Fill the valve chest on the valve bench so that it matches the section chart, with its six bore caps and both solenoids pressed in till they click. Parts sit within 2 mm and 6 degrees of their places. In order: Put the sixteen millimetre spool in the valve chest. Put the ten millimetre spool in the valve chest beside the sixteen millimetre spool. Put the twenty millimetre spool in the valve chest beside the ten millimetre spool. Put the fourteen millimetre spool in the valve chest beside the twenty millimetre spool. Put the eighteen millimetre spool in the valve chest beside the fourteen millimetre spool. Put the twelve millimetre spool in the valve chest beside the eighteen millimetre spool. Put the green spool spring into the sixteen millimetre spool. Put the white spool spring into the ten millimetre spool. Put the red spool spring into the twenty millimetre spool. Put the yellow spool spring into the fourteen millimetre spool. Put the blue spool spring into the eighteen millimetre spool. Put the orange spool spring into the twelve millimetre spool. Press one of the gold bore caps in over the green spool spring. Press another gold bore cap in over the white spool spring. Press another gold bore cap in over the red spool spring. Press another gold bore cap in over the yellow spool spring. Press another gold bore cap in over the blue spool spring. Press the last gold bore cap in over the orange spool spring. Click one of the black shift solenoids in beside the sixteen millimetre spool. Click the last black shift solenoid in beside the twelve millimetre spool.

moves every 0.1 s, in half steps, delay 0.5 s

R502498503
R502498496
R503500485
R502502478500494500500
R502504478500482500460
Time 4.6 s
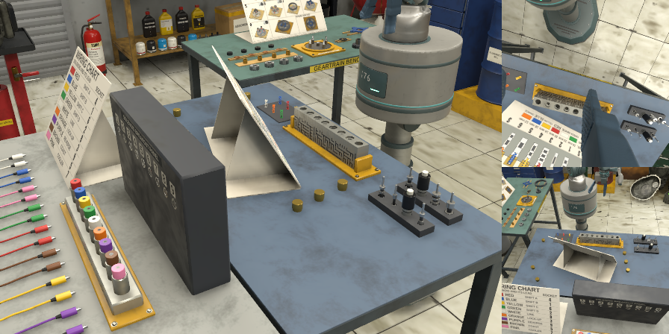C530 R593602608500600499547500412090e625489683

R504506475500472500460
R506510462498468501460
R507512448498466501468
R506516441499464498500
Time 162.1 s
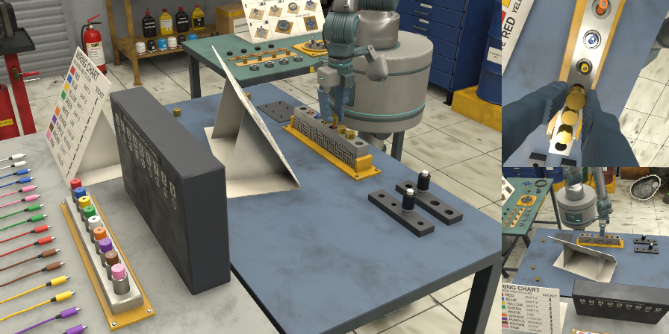C530 R559657585502600501588498547025e576509627

R499520503
hold
R500508504
R500508504501500502500
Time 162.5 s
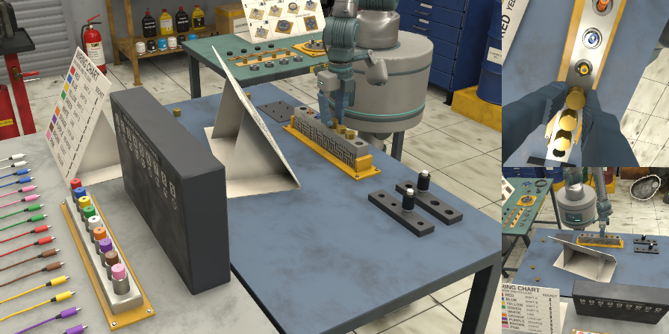C530 R559660585501600501588498547025e576511624

hold
hold
R500500504
R500496504
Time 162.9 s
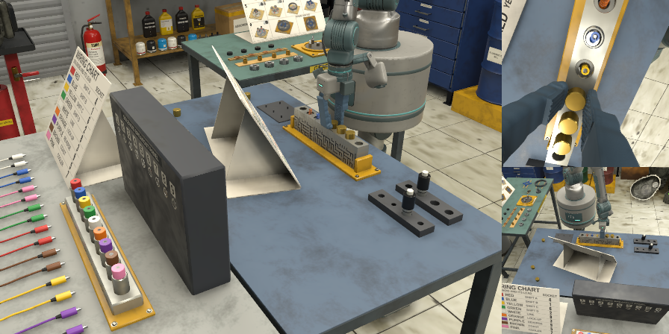C530 R559662585502600500588498547025e575512623

R500496504
hold
hold
R500490504
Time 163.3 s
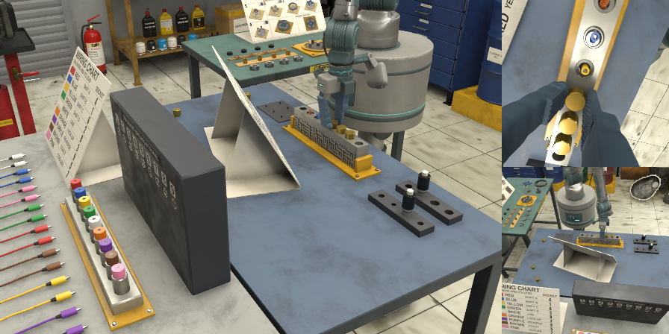C530 R559662585501600500588499547025e575512623

R500486504
R500484504
R501486502
R501490502
R501494502
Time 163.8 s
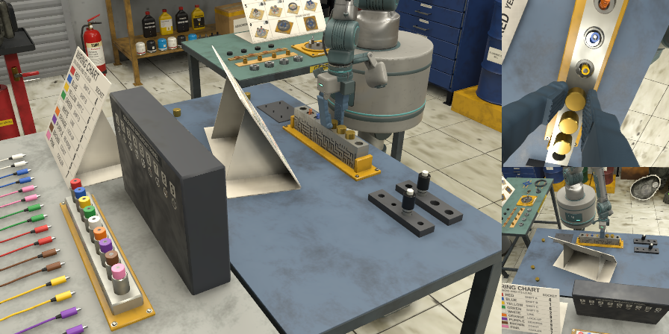C530 R559661585501600501588499547025e575512623

hold
hold
R501500502495500499500
R501504502492500498500
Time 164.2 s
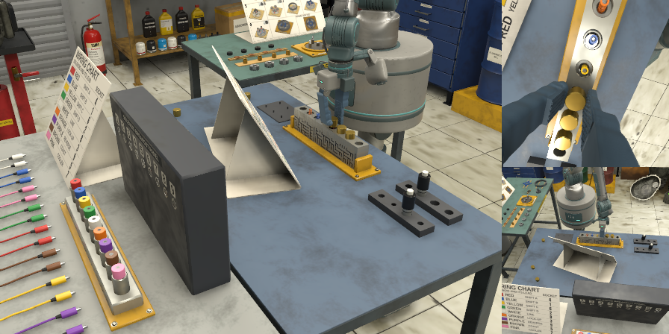C530 R559659585501600501588499547025e576510625

R502506503
R502506503497500499500
R502506503
R499504503500500500514
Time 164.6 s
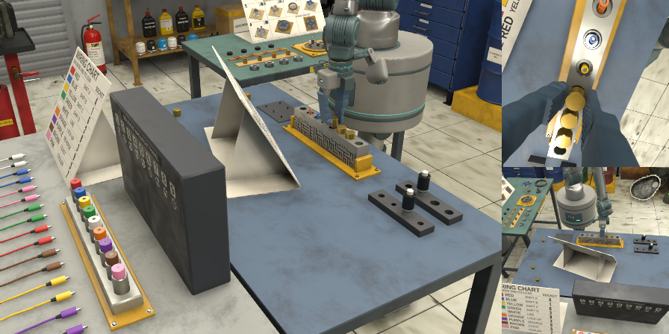C530 R559659585501600501588499547025e576510625

R500502504500500500507
hold
hold
hold
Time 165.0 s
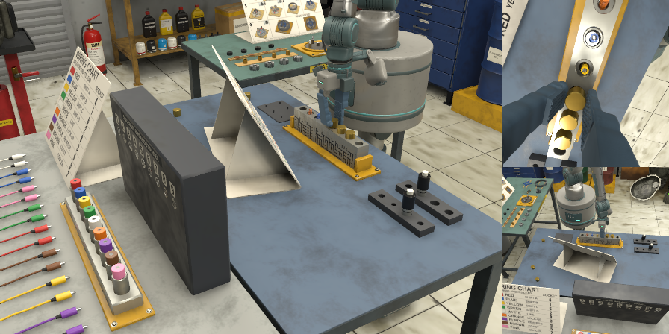C530 R559660585502600497588500547025e575511625

hold
hold
R503496501504500502500
R503496501505500504500
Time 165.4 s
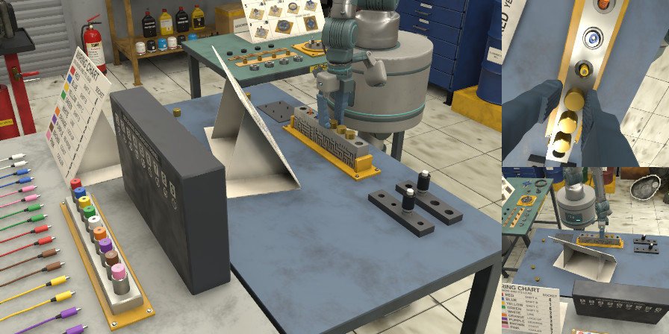C530 R559661585502600497588500547032e575511625

R501496502
R499494503501500502500
hold
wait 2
R501498502500500500468
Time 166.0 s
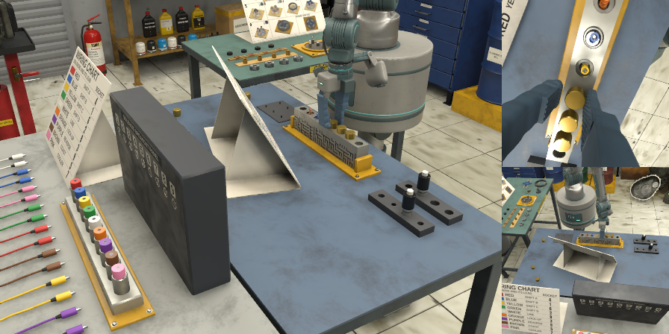C530 R559661585500600499588500547032e576511624

hold
hold
hold
hold
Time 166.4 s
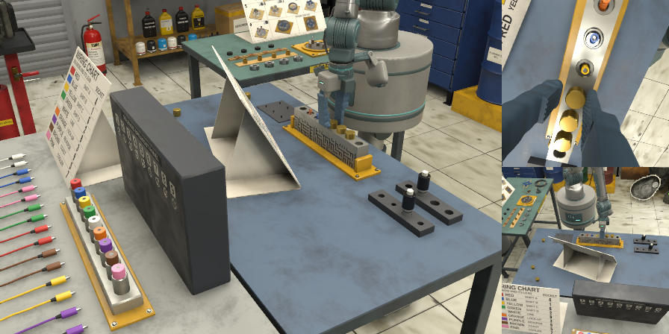C530 R559660585500600500588500547032e576511624

hold
hold
hold
R502502503
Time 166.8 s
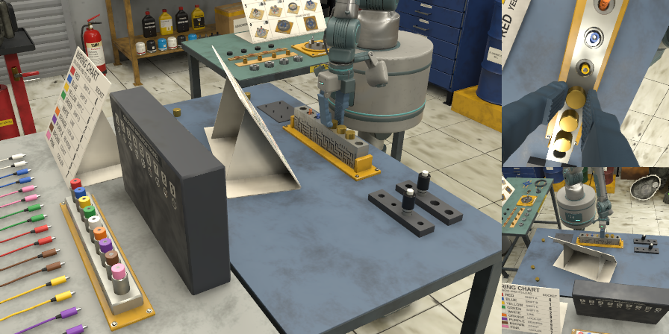C530 R559661585500600500588500547025e576511624

R502506503
R502510503
R500512504
hold
R500512504
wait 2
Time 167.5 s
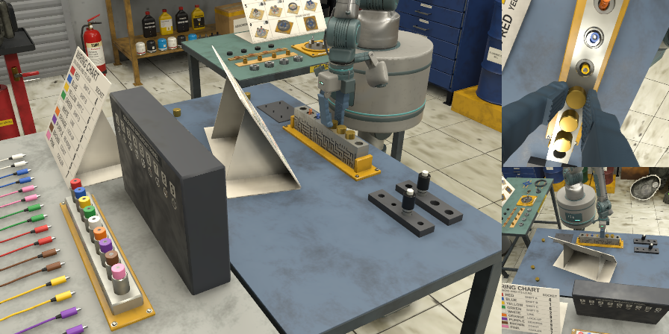C530 R559661585499600499588501547024e576511624

R502502503
R502496503
R502494503
hold
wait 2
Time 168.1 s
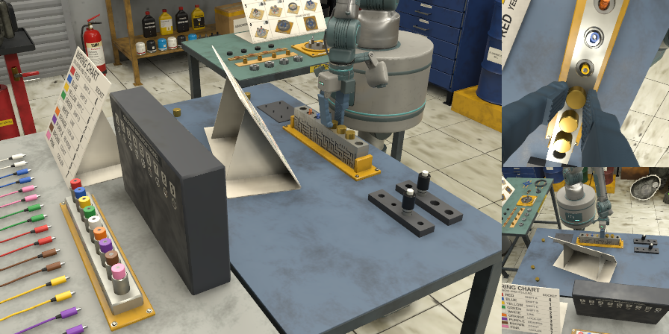C530 R559661585499600499588501547024e576511624

hold
R502492503
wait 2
R501494502
R501496502500500500515
hold
R502498503
hold
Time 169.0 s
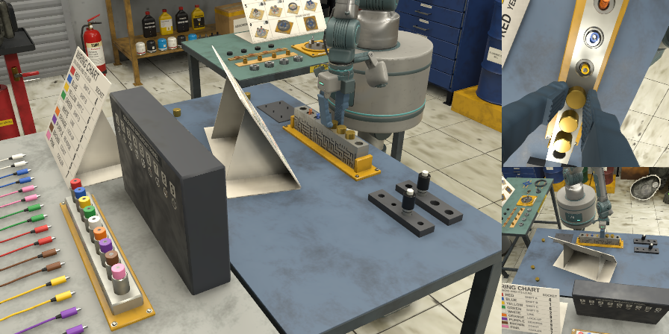C530 R559661585500600500588500547024e576511624

hold
R502498503
R506496506
R506494506
R505490504
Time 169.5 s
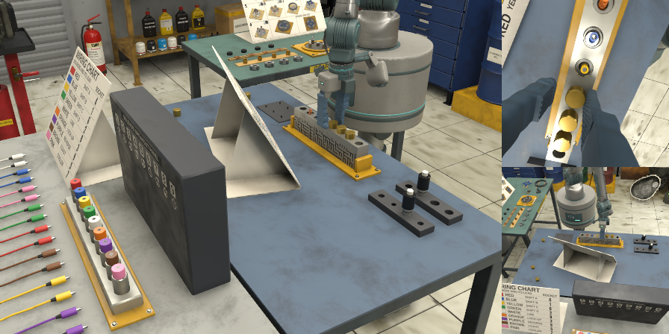C530 R559661585500600500588500547039e576511624

R502478503
R499464503
R490448510
R477438520
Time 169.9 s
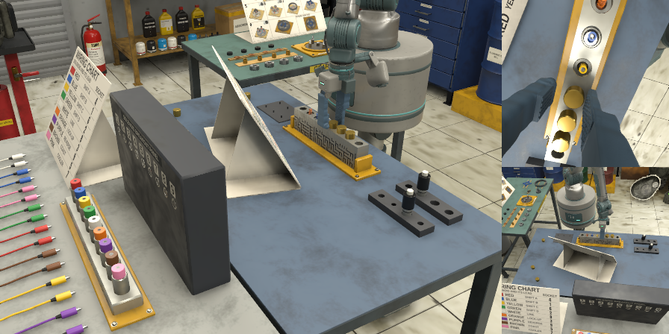C530 R560661585500600500588500547039e576511624

R455440537
R433452552
R420458562
R416460566
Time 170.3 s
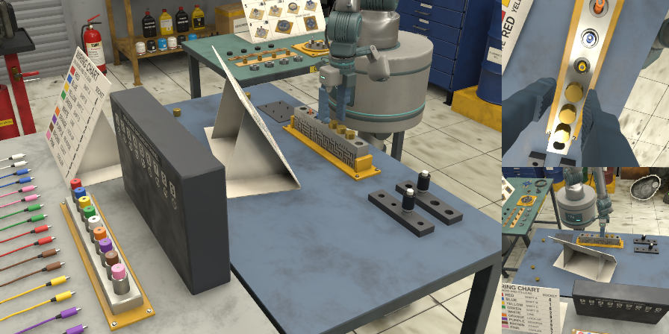C530 R560657585500600500588500547039e577509627

R415458569
R414458567
R414458567
R414458567
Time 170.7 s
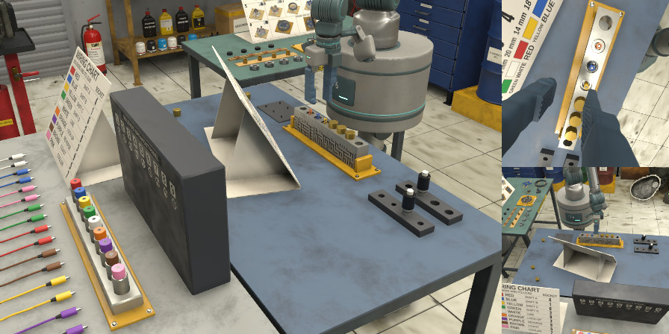C530 R548644594500600499588500547039e576502639

R414458567
R414458567
R413460566501500502500
R411460567
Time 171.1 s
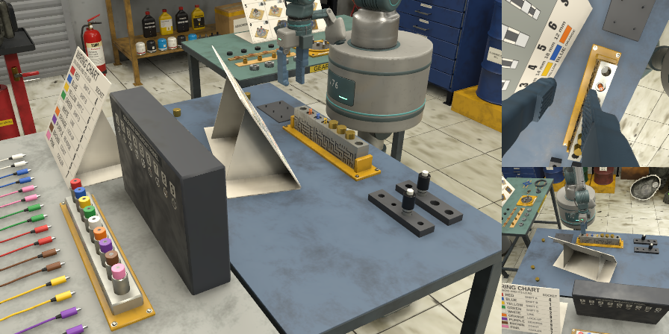C530 R530636608501600499588500547039e572498650

R411460567
R413460566
R420466562
R427476558
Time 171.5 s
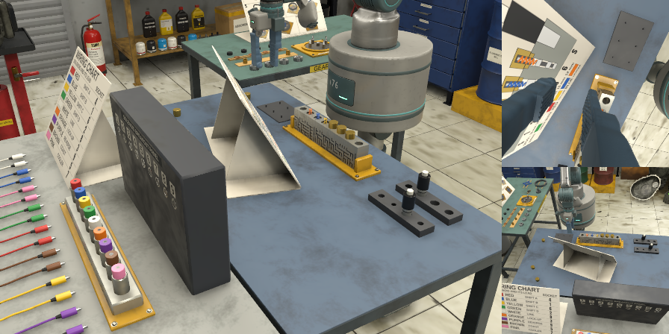C530 R512627621500600499588500547039e568496660

R431492553
R434508549
R426522549
R417532545
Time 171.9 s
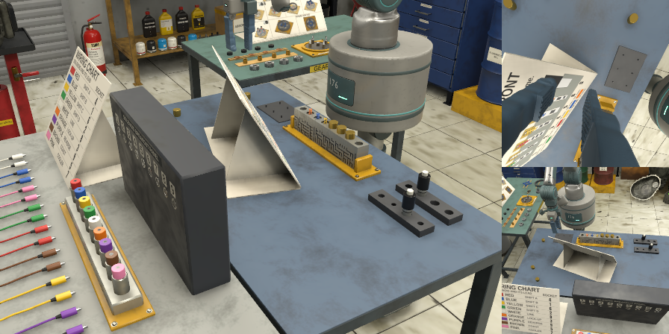C530 R493619635500600499588500547039e563497666

R408538520
R403540491
R404538465
R407538449
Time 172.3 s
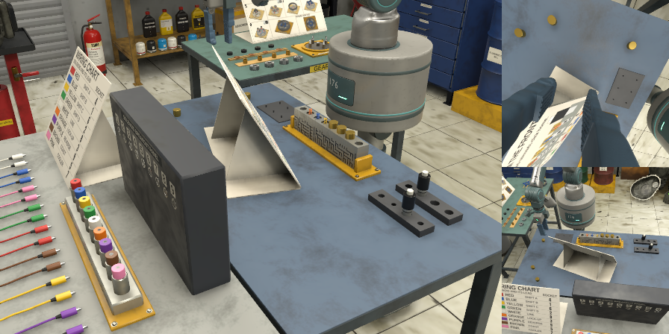C530 R478618646500600499588500547039e555500669

R412542442
R416550442
R426566448
R439582454
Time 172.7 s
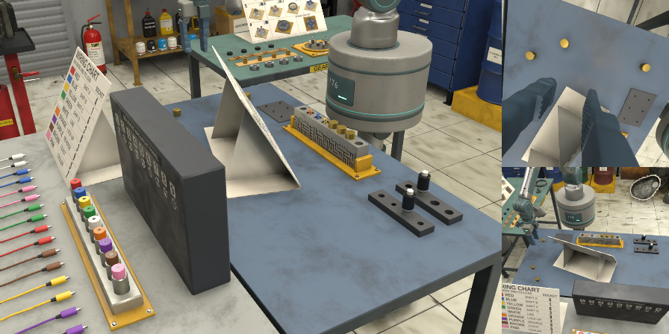C530 R458627649501600500588499547039e539511669

R455596466
R467604475
R477606481
R484600484
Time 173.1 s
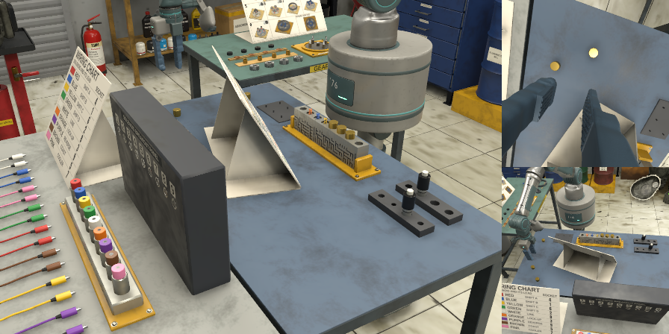C530 R439636638501600500588499547039e523528662

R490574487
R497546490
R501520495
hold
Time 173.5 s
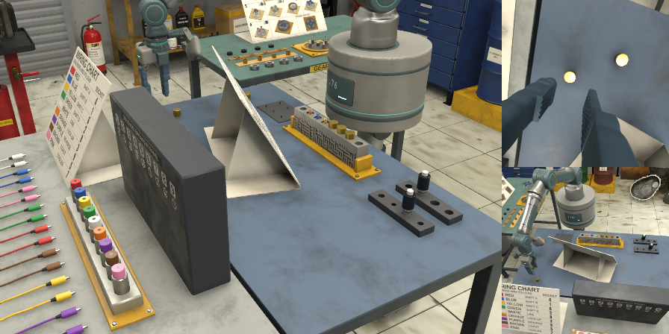C530 R430657631501600500588499547039e512549657

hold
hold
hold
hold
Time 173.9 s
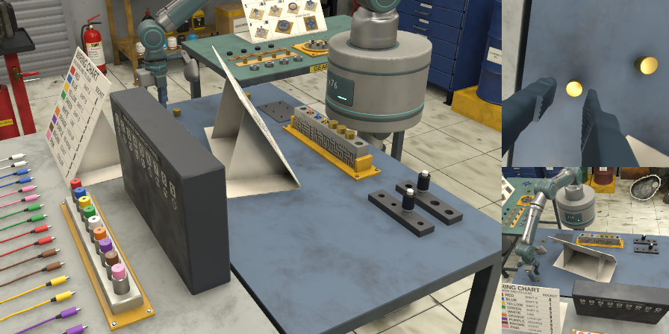C530 R427672629500600500588500547039e508562655

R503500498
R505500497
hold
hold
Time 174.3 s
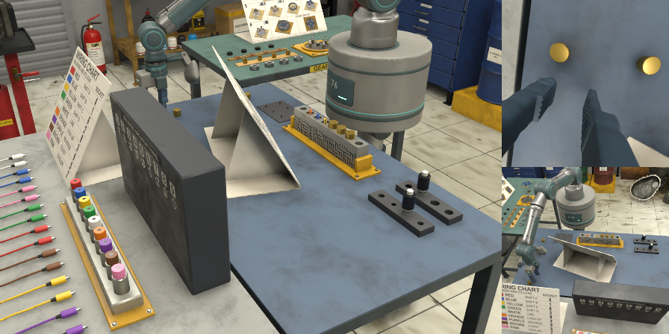C530 R427672629500600500588500547039e508563655

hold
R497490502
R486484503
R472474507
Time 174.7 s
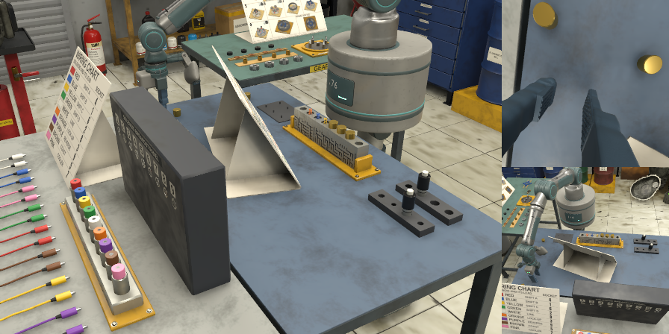C530 R427672629500600500588500547039e508563655

R462470510
R466474510
R479484507
R492490502
R500494500
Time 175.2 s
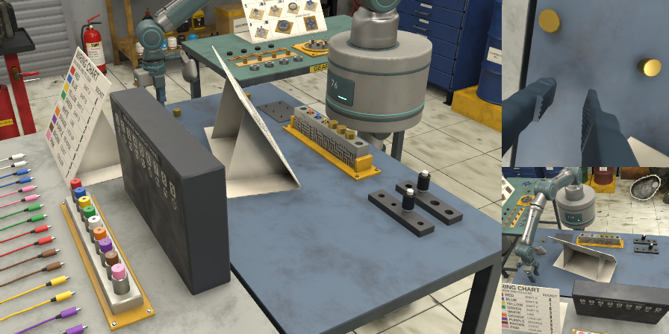C530 R425670629500600500588500547039e508564655

hold
hold
B501499500
B505491500
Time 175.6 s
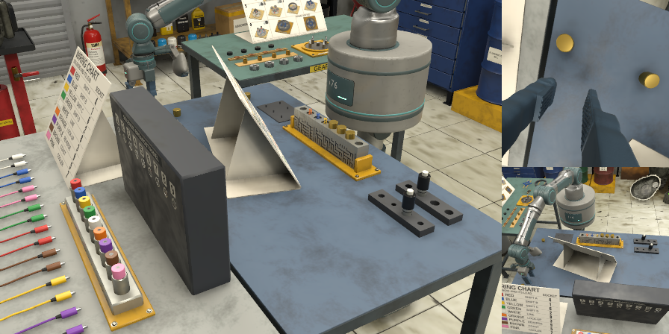C530 R418666631500600500588500547039e506571656

B512478500
B518468500
B519467500
B514474500
hold
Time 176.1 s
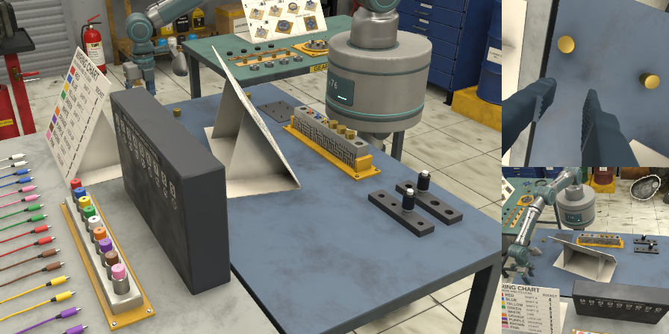C530 R418666631500600500588500547039e505571656

hold
hold
hold
hold
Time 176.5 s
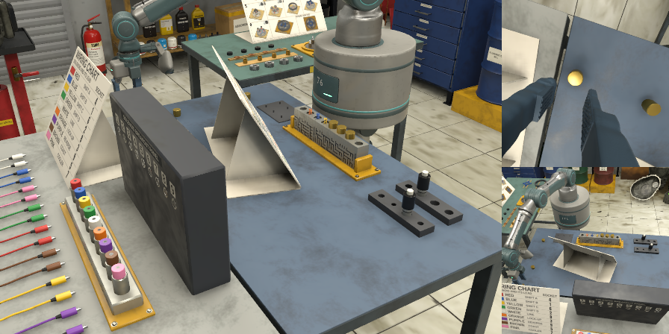C530 R405667639500600500588500547039e494572663

hold
hold
R504498500
R504508500
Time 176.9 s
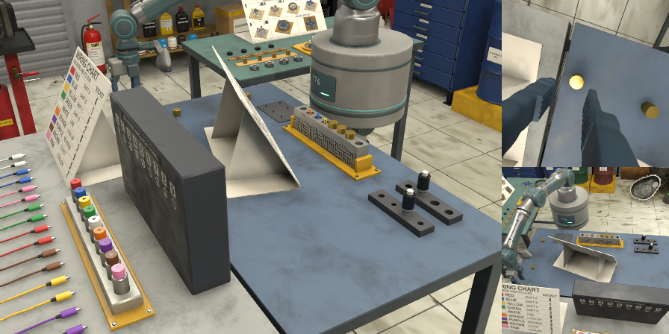C530 R405666639500600500588500547039e492570665

R505520501
R507524501
R507522501
R504512500
hold
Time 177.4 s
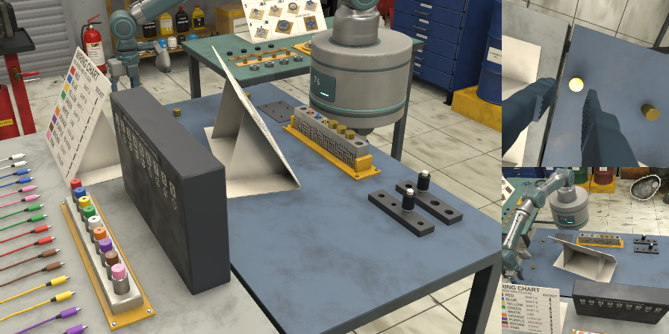C530 R405666640500600500588500547039e492571665

hold
hold
hold
R503512501
